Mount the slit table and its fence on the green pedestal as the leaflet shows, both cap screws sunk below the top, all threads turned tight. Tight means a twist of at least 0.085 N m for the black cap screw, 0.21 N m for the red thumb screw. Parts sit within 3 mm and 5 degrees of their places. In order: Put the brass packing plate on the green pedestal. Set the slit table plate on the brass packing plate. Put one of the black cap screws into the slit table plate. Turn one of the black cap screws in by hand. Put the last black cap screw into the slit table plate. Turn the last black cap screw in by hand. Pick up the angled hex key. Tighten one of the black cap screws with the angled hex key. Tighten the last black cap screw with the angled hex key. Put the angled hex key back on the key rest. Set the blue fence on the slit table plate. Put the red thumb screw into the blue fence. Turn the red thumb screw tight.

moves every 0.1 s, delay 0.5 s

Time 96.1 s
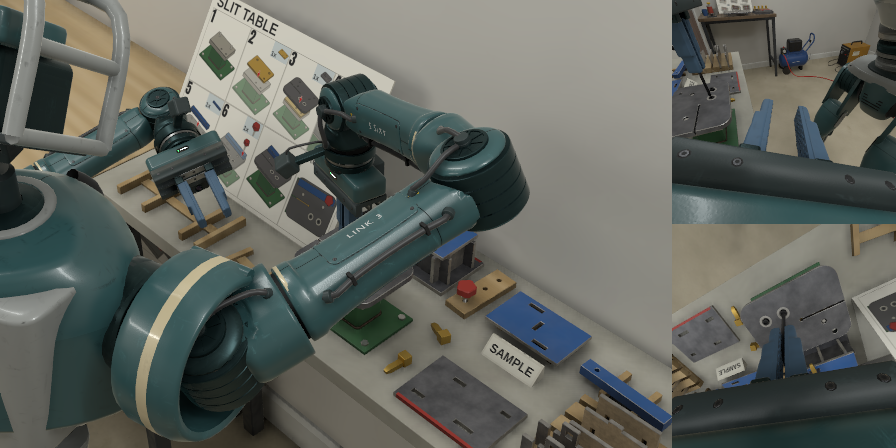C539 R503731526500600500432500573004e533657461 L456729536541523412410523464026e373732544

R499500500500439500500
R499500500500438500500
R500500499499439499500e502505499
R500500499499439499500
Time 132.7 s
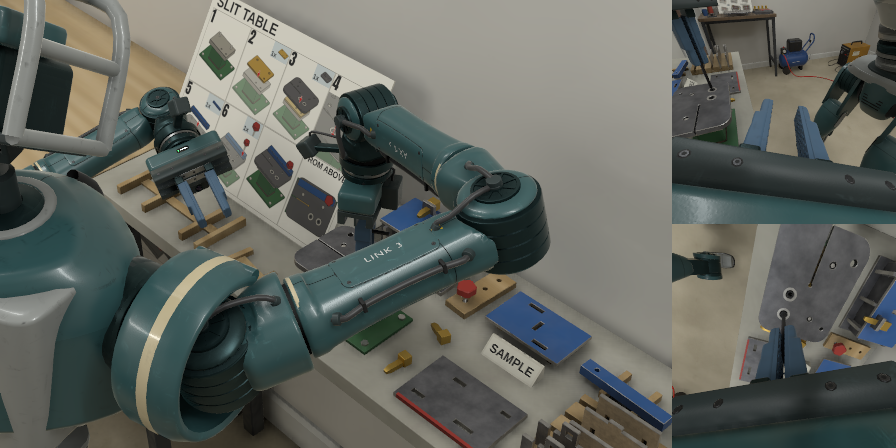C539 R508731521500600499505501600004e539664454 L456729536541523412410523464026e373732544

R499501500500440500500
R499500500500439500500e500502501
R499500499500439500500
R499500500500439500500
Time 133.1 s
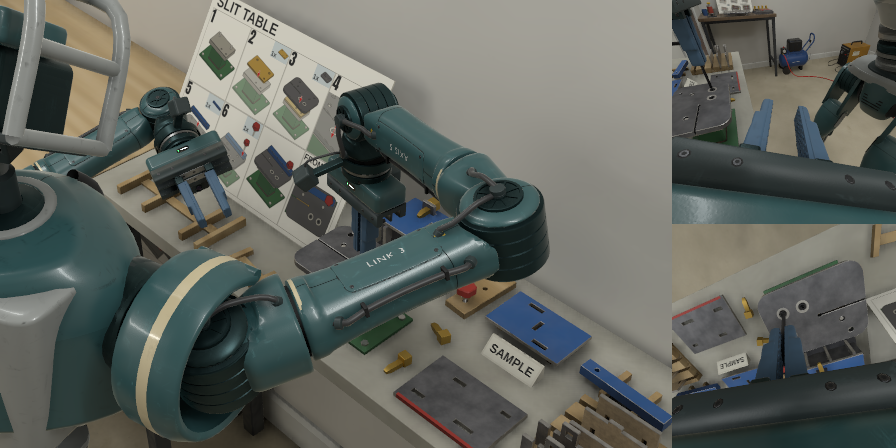C539 R508731521500600499425500567004e539666454 L456729536541523412410522464026e373732544

R499500499500440500500
R499500499500439500500e501503499
R499500499500439500500
R500500499500440500500
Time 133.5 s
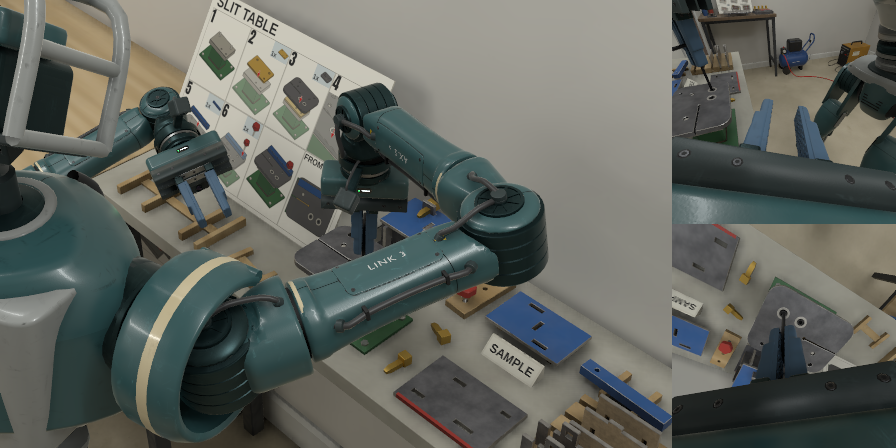C539 R507731521500600499401500484004e539668454 L456729536541523412410523464026e373732544

R500500499500440500500e501501498
R500500499500438500500
R500500499500438500500
R501501499499439500500
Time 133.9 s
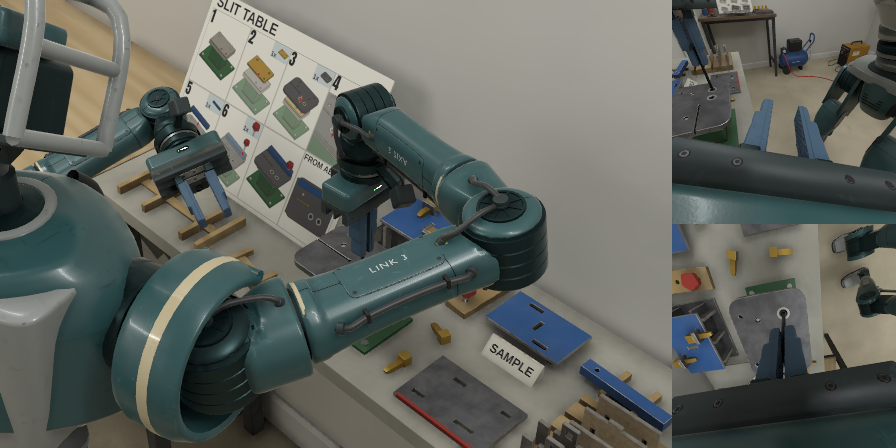C539 R507731521500600499450499414004e540670454 L456729536541523412410523464026e373732544

R501500500500440500500e500500500
R501500500500439500500
R501500499500443500500
R501500499500463500500
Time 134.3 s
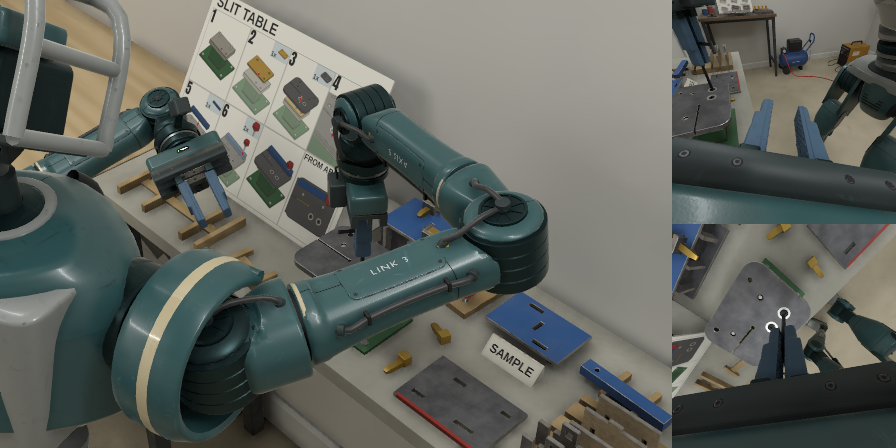C539 R507731520500600500535500406004e540671454 L456729536541523412410523464026e373732544

R500500500
hold
hold
R500501501500500499500
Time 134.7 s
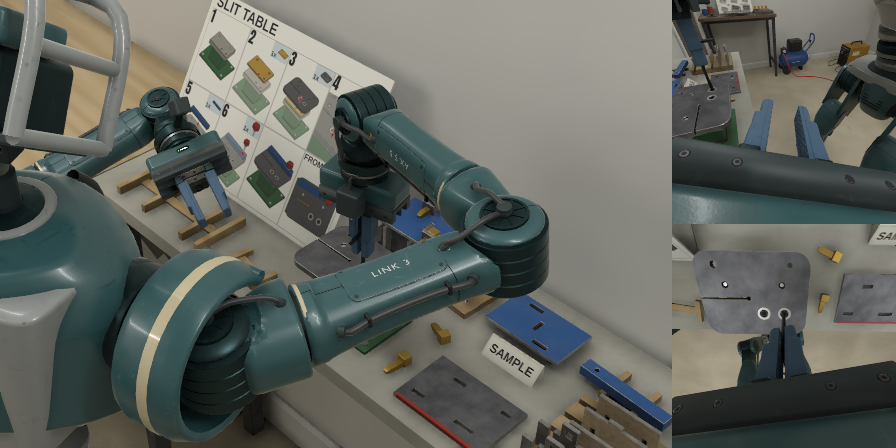C539 R507731520500600499594500467004e540672453 L456729536541523412410523464026e373732544

R500503501
R500505501
R500506500
R500504500500505500500
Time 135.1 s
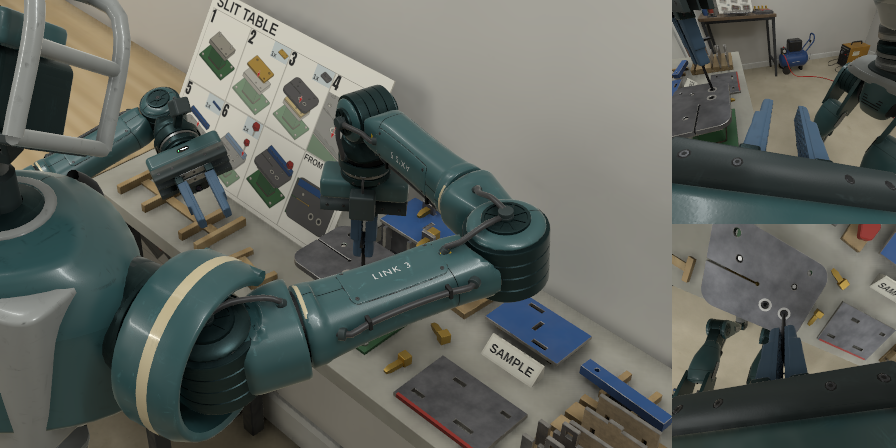C539 R507731520500600500599500488004e541672453 L456729536541523412410523464026e373732544

R500504500501513500500
R500504501501532501500
R499502501501550501500
R499502501500559500500e499497502
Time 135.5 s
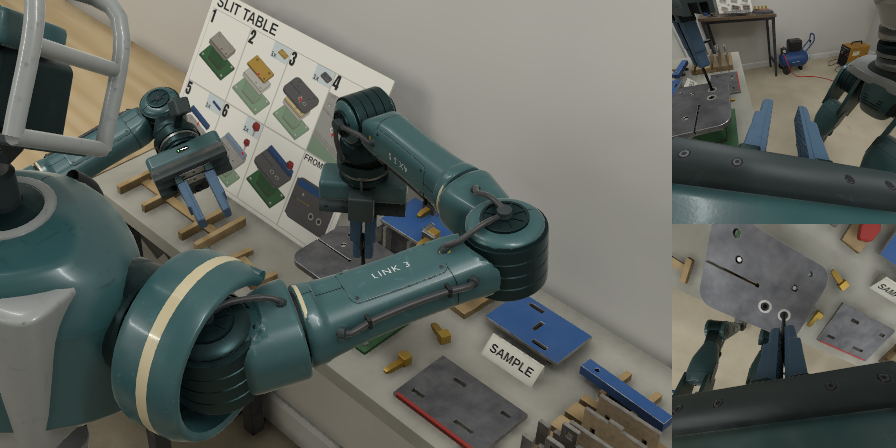C539 R507732520501600499599499488004e540673454 L456729536541523412410523464026e373732544

R499502501500560500500
R499502501501561501500
R499502501501562501500e500497499
R499502502501561501500
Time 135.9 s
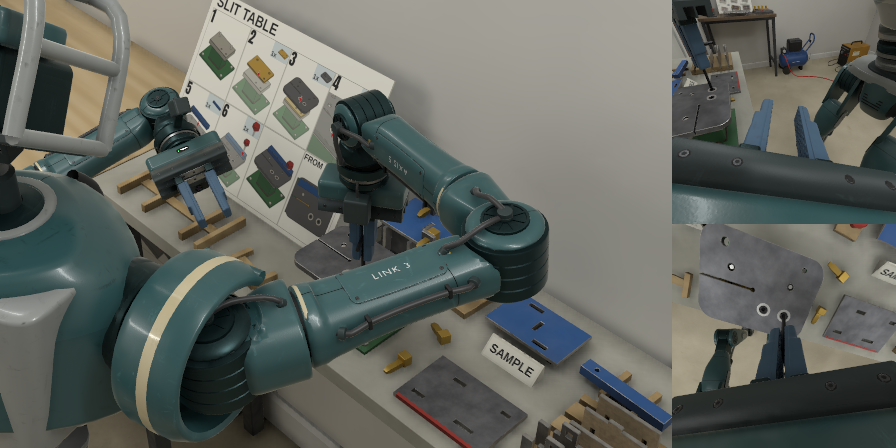C539 R507733520500600500590500457004e540673454 L456729536541523412410523464026e373732544

R500502502501561501500
R500502502501561500500
R500502502501562500500
R500502502501562500500e499496501
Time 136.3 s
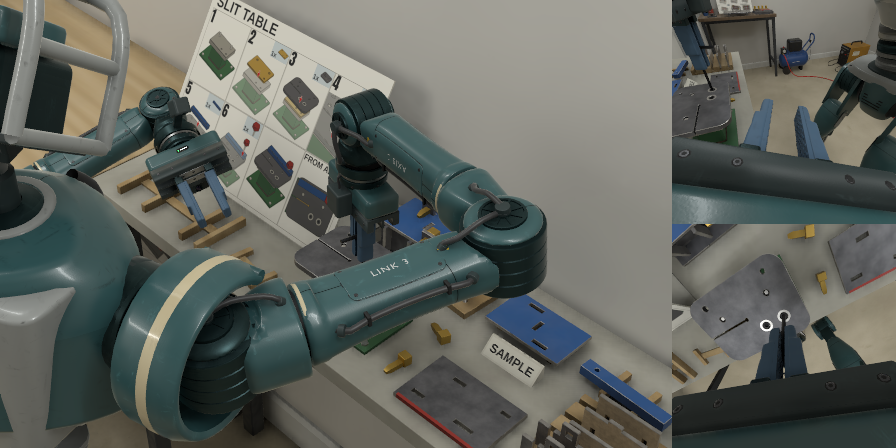C539 R507733521501600499514499401004e540671454 L456729536541523412410523464026e373732544

R500502501502558501500
R500502501502545501500
R500502501501530501500
R500502502500522500500
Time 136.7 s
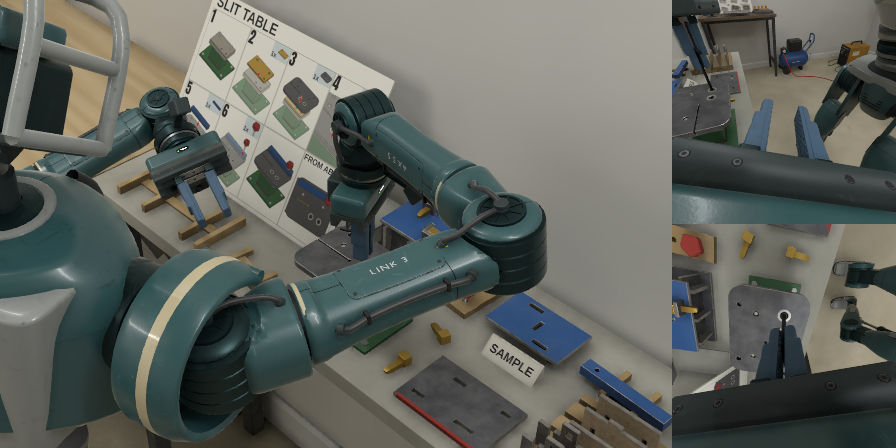C539 R507733521501600499441500419004e540671455 L456729536541523412410523464026e373732544

R500502502500521500500
R500502501501521500500
R500502501502523500500
R500502501501537500500e500495498
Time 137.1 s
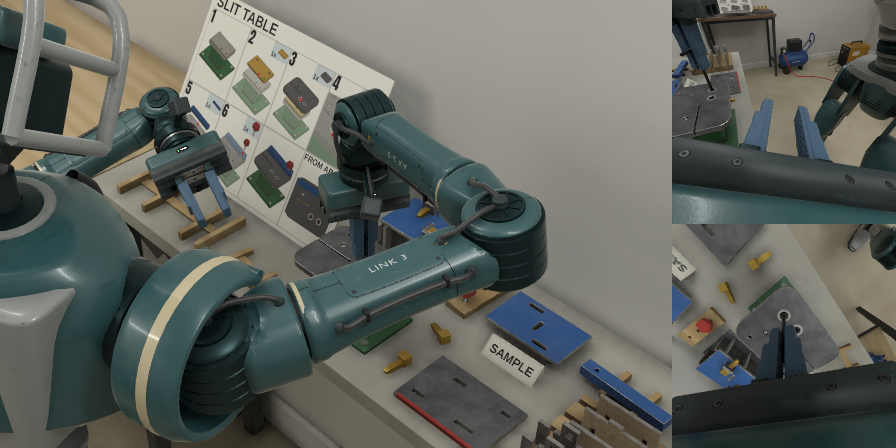C539 R507733521501600500402500479004e540670454 L456729536541523412410523464026e373732544

R501502501501552501500
R501502501501559501500
R501502501501558500500
R500502501501545500500
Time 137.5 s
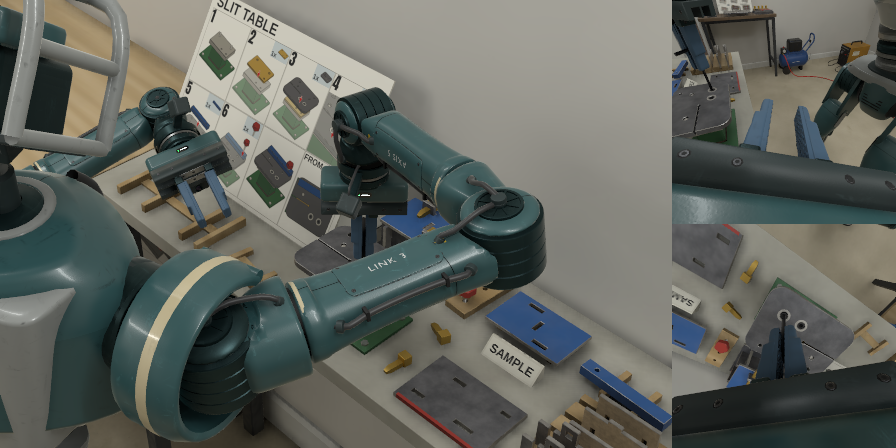C539 R507733521501600499400501509004e540670455 L456729536541523412410523464026e373732544

R500502501501530500500
R500502501501523500500
R500502501501521500500
R500502501501520500500
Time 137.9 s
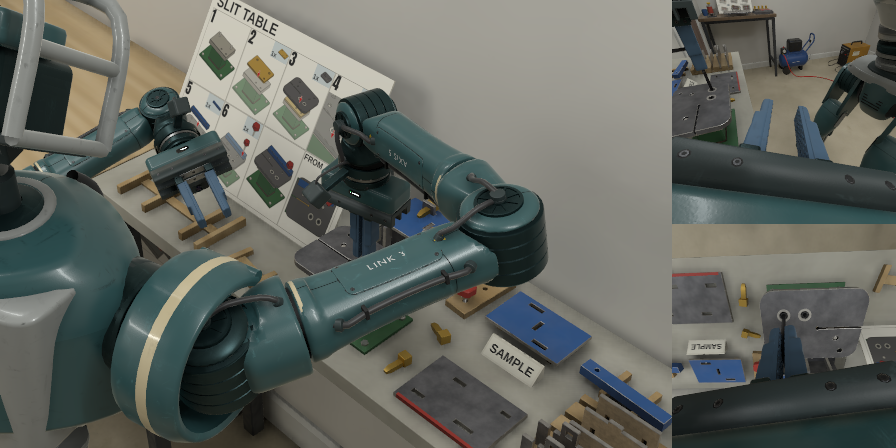C539 R508733521500600499432501573004e539668454 L456729536541523412410523464026e373732544

R500502501501523500500
R500502500501537500500e500495498
R500502500501552501500
R500502500501559501500
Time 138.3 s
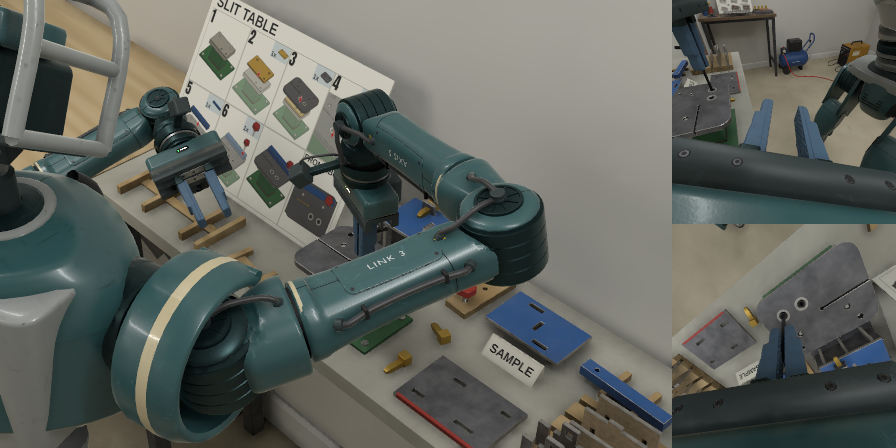C539 R508733521501600499470501595004e539668454 L456729536541523412410523464026e373732544

R500502500500557500500
R500502500500537500500
hold
hold
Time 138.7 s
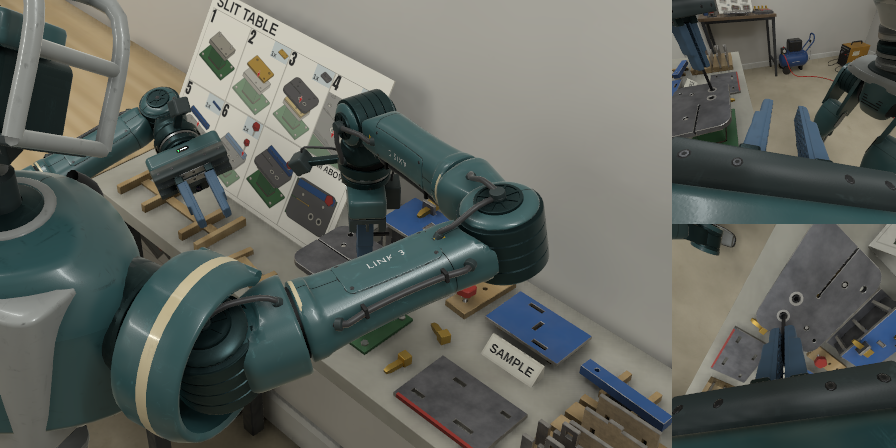C539 R508733520501600500514500599004e539666454 L456729536541523412410523464026e373732544

hold
R500497501500496500500
R500493501500488500500
R500493501500468499500
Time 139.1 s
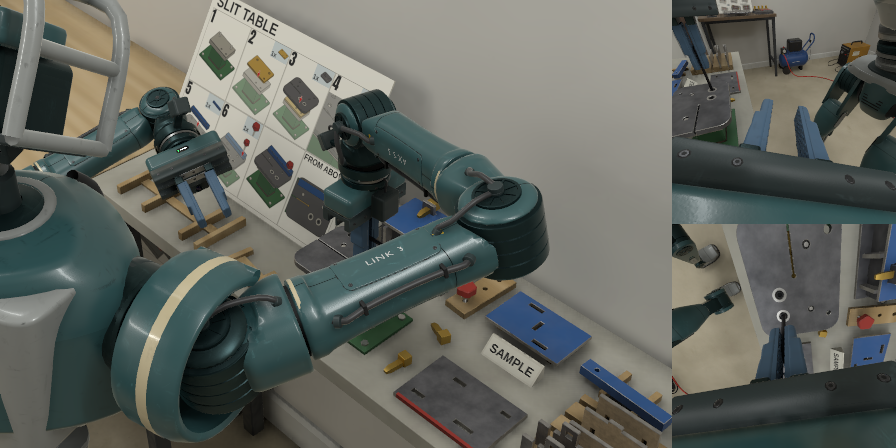C539 R508733520501600499571500570004e539666454 L456729536541523412410523464026e373732544

R500497500499450499500e500499500
R500500500499442500500
R500500501499440500500
R500500501499439500500
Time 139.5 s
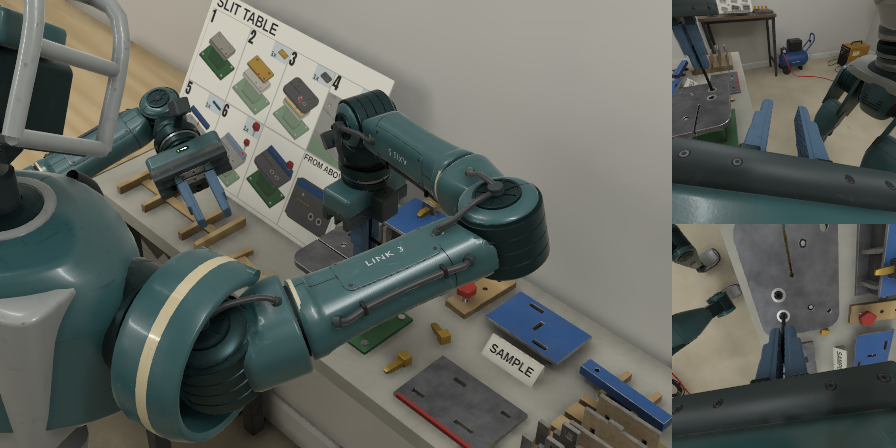C539 R508733520500600499568500573004e539665454 L456729536541523412410523464026e373732544

R499500501499439500500e500502501
R499500501499439500500
R499500501500439500500
R500500501499439501500
